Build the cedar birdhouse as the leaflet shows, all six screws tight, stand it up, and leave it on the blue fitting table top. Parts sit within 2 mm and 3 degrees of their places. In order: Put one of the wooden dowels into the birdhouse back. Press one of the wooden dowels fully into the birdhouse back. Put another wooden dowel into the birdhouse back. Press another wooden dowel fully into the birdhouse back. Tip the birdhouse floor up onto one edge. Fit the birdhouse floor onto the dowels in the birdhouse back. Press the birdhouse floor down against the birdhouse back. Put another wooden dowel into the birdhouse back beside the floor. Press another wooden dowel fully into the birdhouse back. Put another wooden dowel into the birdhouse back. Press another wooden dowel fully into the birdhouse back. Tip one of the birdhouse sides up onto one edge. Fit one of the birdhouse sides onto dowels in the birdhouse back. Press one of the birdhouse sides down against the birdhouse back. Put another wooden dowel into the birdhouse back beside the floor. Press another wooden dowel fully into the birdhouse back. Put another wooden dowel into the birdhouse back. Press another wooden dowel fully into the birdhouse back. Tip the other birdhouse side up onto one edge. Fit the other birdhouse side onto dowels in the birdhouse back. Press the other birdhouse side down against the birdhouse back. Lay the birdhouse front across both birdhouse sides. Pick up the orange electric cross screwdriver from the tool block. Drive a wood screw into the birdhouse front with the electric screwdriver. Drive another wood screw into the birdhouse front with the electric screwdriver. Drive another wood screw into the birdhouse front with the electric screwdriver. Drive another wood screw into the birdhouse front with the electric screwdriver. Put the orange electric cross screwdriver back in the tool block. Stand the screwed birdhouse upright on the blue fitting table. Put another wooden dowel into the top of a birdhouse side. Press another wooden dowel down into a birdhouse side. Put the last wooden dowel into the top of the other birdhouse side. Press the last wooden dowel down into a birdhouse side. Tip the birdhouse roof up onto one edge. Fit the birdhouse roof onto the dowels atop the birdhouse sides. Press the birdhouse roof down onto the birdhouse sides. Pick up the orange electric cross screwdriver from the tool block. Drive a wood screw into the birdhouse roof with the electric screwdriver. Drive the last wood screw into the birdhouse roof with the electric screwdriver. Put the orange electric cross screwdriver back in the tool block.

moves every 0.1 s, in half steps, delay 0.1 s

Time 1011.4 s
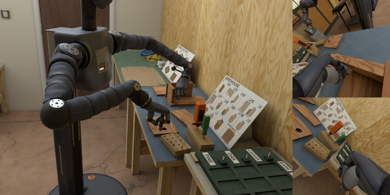C523 R524637480518597485593488535000t521544580i518546624m506544574r490540566l477538559e436595422 L568668642500600500547500588000t515460625i524449626m506445625r490459563l479461557e514584668

hold
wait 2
L500506500
L500512498
L500516498
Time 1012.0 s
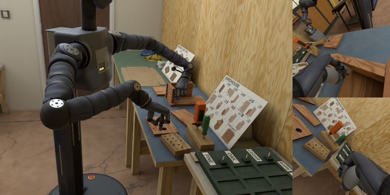C523 R524637480519597485593488535000t521544580i518546624m506544574r490540566l477538559e436595422 L568669642500600500547500588000t515460625i524449626m506445625r490459563l479461557e515584668

L500514498
L500512498
L500510498
L500508500
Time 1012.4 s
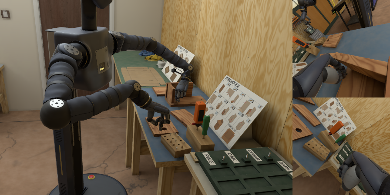C523 R524637480519597485593488535000t521544580i518546624m506544574r490540566l477538559e436595422 L568672641500600500547500588000t515460625i524449626m506445625r490459563l479461557e515586667

L500508500
hold
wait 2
Lt500497499i499501500m500500499
Lt500502499i500496500m500496500r500500501l500500501
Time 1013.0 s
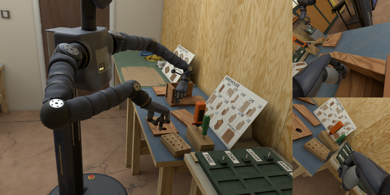C523 R524637481519597485593488535000t521544580i518546624m506544574r490540566l477538559e436595422 L568673642500600500547500588000t515460625i524449626m506446625r490459563l479461557e516586667

Lt500507500i500490500m500492501r500500502l500500502
Lt500509500i500494499m500492501r500501503
Li500490498m500494500r500500502l500500502
L500500500i500493499r500500501
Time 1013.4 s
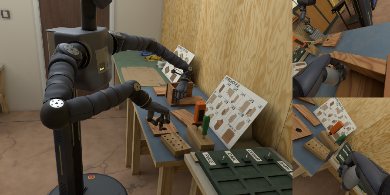C523 R524637481518597485593488535000t521544580i518546624m506544574r490540566l477538559e436595422 L568674641500600500547500588009t515466624i524443626m506439626r490459565l478461558e516586666

Li500496500m500499500
hold
L500488500e502488502
L500470500
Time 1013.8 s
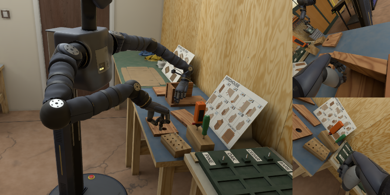C523 R524637480519597485593488535000t521544580i518546624m506544574r490540566l477538559e436595422 L568674641500600500547500588017t515469624i524437625m506437625r490459566l478461559e516587666

L496466492
L487480478
L485500476
L492516486
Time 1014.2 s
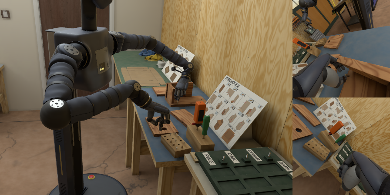C523 R524637480519597485593488535000t521544580i518546624m506544574r490540566l477538559e436595422 L567668639500600500547500588017t515469624i524437625m506437625r490459566l478461559e514583669

L498526496
L500530500
L500530500
L498536500
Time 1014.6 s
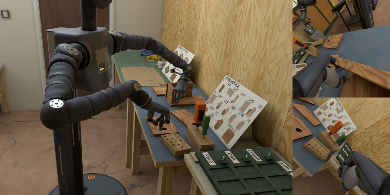C523 R524637480519597485593488535000t521544580i518546624m506544574r490540566l477538559e436595422 L566672638501600500546500589017t515469624i524437625m506437625r490459566l478461559e515584668

L498536500
hold
L498532500
hold
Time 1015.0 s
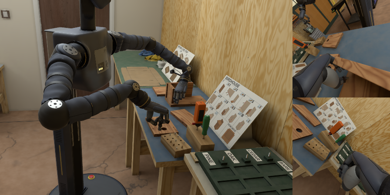C523 R523637480519597485593487535000t521544580i518546624m506544574r490540566l477538559e436595422 L566673638502600501546498589017t515469624i524437625m506437625r490459566l478461559e515585668

hold
L498508500t499501502
L498482500
L500460502496500504500t500501501
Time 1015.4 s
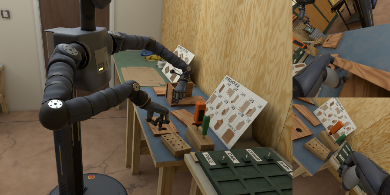C523 R524637480519597485593488535000t521544580i518546624m506544574r490540566l477538559e436596422 L566672637501600501547498588017t515470625i524437625m506437625r490459566l478461559e515585668

L498446502
L496460500t500500499e494482508
Le502488500
hold
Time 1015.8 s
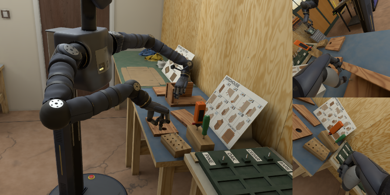C523 R524637480519597485593488535000t521544580i518546624m506544574r490540566l477538559e436595422 L566664638500600500547500589017t515470625i524437625m506437625r490459566l478461559e512582670

hold
hold
hold
L498498498
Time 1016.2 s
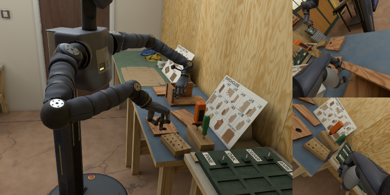C523 R524637481518597485593488535000t521544580i518546624m506544574r490540566l477538559e436595422 L566665638500600500546500589017t515470624i524437625m506437625r490459566l478461559e513581670

hold
L500500498
hold
hold
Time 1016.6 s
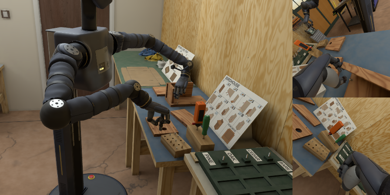C523 R524637480518597485593488535000t521544580i518546624m506544574r490540566l477538559e436595422 L566664637500600500547500589017t515470624i524437625m506437625r490459566l478461559e513581670

hold
L495498478500496500500i500499500m500499500
L489500450500492500500
L486500424500488500500
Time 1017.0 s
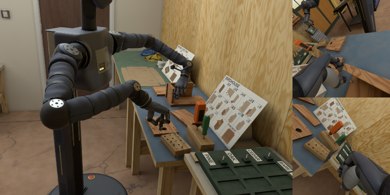C523 R524637481518597485593488535000t521544580i518546624m506544574r490540566l477538559e436595422 L565664634500600500545500589018t515470624i524437625m506436625r490459566l478461559e512581671

L480500406500486500500
L478500395500484500500
L478500393500482500500e512498490
L478500393500482500500e516498486
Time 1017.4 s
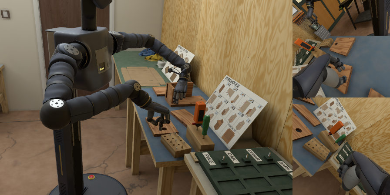C523 R524637480518597485593488535000t521544580i518546624m506544574r490540566l477538559e436595422 L561664614500600500535500594018t515470624i524436625m506436625r490459566l478461559e512581670

L478498393498482500500e522498481
L478500393498484500500
L478500393500484498500
L476500393500482500500
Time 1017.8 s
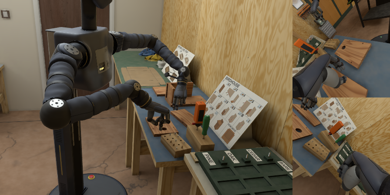C523 R524637480519597485593488535000t521544580i518546624m506544574r490540566l477538559e436595422 L557664591500600500523500597018t515470624i524436625m506436625r490459566l478461559e517581666

L478498393498482500500e539498457
L478500393498482500500e545490447
L478500393500482500500
L478500393500484500500
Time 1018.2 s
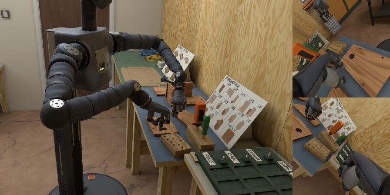C523 R524637481518597485593488535000t521544580i518546624m506544574r490540566l477538559e436595422 L552664569499600500510500599018t515470624i524436625m506436625r490459566l478461559e526580657

L479500391500484498500
L478500393500482498500e546478411
L478500393498482500500e542478401
Re500498500 L478498393498482500500e534492405
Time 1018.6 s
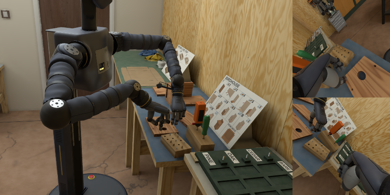C523 R524637480518597485593488535000t521544580i518546624m506544574r490540566l477538559e436595422 L548664546500600500498500600018t515470624i524436625m506436625r490459566l478461559e536577640

L478498393500482500500
L478500395500480500500
L480500402498482500500
L484500418498486500500
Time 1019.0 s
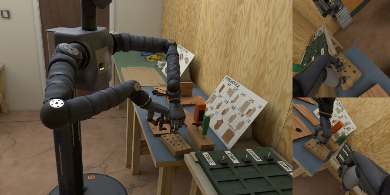C523 R524637480518597485593488535000t521544580i518546624m506544574r490540566l477538559e436595422 L543665523500600500485500599018t515470624i524436625m506436625r490459566l478461559e542579620

L487500438500488500500
L493500466
hold
hold
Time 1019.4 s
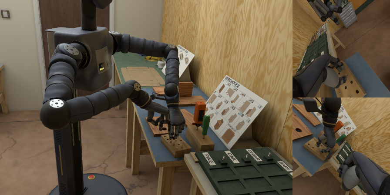C523 R524637480519597485593488535000t521544580i518546624m506544574r490540566l477538559e436595422 L541664512499600500479499598018t515470624i524436625m506436625r490459566l478461559e542584609

hold
hold
hold
hold
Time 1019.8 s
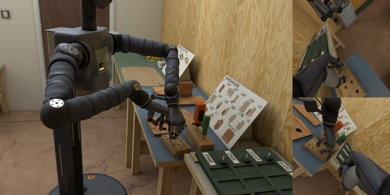C523 R524637480518597485593488535000t521544580i518546624m506544574r490540566l477538559e436595422 L541664512500600500479500598018t515470624i524436625m506436625r490459566l478461559e542584610

hold
hold
L502500502
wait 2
L500500500
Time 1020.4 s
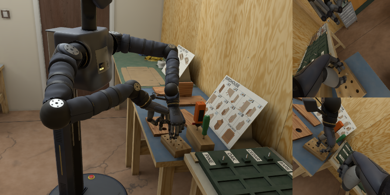C523 R524637480518597485593488535000t521544580i518546624m506544574r490540566l477538559e436595422 L542665512500600500479500598018t515470624i524436625m506436625r490459566l478461559e542584610

hold
L500502500
L500508500
L500514500500500498500
L500520500e498512494
L500522498e498512494
